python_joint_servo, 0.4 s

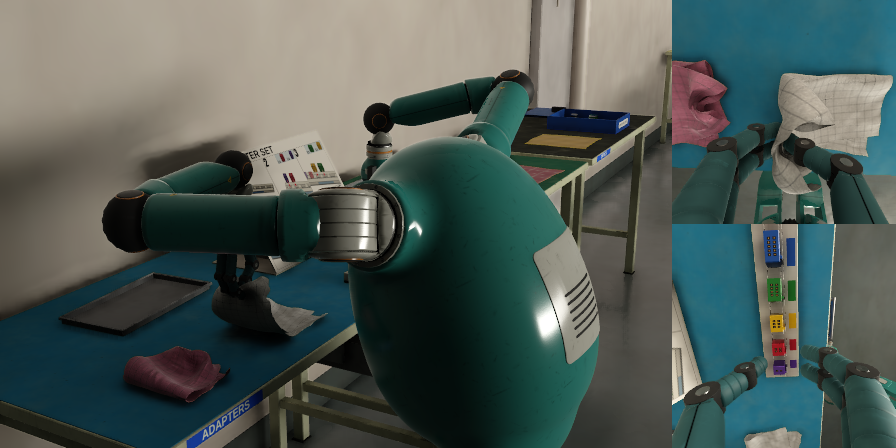R joints 81 114 -64 122 105 -77 -151, 366 -423 935, 0 0 -100, -100 -1 0, 36, tips 0 -27 145, 12 26 147, -12 26 147. L joints 100 48 -67 115 -90 93 -1, 409 53 908, 0 -1 -100, 0 -100 1, 0, tips 0 6 142, 12 -9 145, -12 -10 145. Torso joints 424. Base. Camera -561 1276 1481, 50 -82 -28, -85 -52 -2
right.servo_j([1.406, 1.994, -1.122, 2.127, 1.839, -1.341, -2.643])
right.gripper.move(0.036)
right.move_thumb(0.000, -0.027, 0.145)
right.move_index(0.012, 0.026, 0.147)
right.move_middle(-0.012, 0.026, 0.147)
left.servo_j([1.754, 0.834, -1.172, 2.004, -1.564, 1.626, -0.019])
left.gripper.move(0.000)
left.move_thumb(0.000, 0.006, 0.142)
left.move_index(0.012, -0.009, 0.145)
left.move_middle(-0.012, -0.010, 0.145)
torso.move(0.424)
base.move(0.000, 0.000, 0.000)

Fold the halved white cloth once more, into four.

right.move_index(0.012, 0.027, 0.146)
left.servo_j([1.776, 0.692, -1.204, 1.908, -1.602, 1.619, 0.025])
left.move_thumb(0.000, -0.009, 0.134)
left.move_index(0.012, 0.005, 0.138)
left.move_middle(-0.012, 0.006, 0.138)
